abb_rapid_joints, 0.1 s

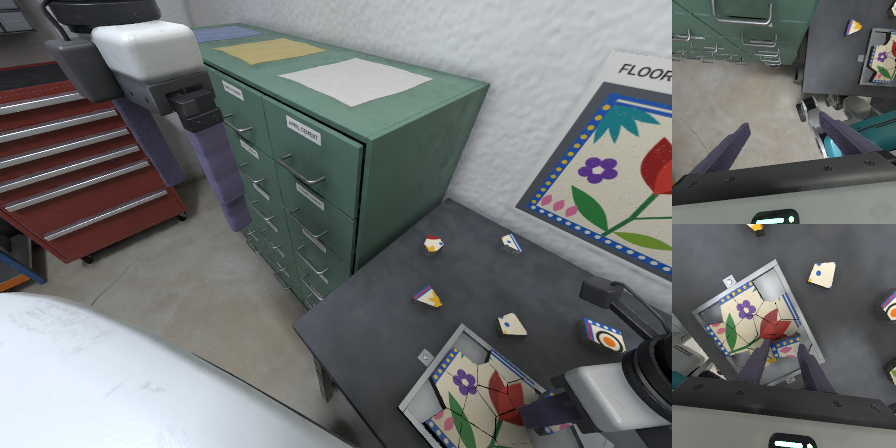R joints 79 61 -84 137 -96 92 46, 309 -221 71, 0 -1 -100, 49 -87 1, 51. L joints -5 123 38 124 135 -94 37, 290 280 308, 0 0 -100, -20 -98 0, 128. Torso joints 330. Base. Camera 143 33 500, 63 29 -72, 41 -91 0
T_ROB_R: MoveAbsJ [79.2,61.3,-84.1,137.0,-96.2,92.0,45.8], vmax, fine, tool0;
T_ROB_R: g_MoveTo 50.9;
T_ROB_L: MoveAbsJ [-4.9,123.2,38.0,123.9,134.7,-93.8,36.7], vmax, fine, tool0;
T_ROB_L: g_MoveTo 128.0;
Set_torso [329.8];
Set_base [0.0,0.0,0.0];

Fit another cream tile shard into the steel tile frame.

T_ROB_R: MoveAbsJ [78.7,48.2,-84.1,136.6,-97.1,93.6,54.9], vmax, fine, tool0;
T_ROB_R: g_MoveTo 41.2;
T_ROB_L: MoveAbsJ [-4.9,123.1,38.0,123.9,134.7,-93.8,36.7], vmax, fine, tool0;
Set_base [-0.1,-0.1,0.0];
